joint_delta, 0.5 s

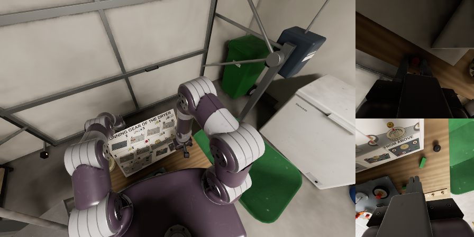R joints -15 16 54 106 0 4 7, 313 -122 135, 0 0 -100, 13 -99 0, 2. L joints 4 69 35 41 4 41 -154, 523 209 16, -8 -6 -100, -55 84 0, 34. Torso joints 889. Base. Camera 14 -18 895, 56 -15 -82, -25 -97 0

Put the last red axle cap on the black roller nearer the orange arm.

R500500500500500500500504 L500491503506500500500466 B500500500
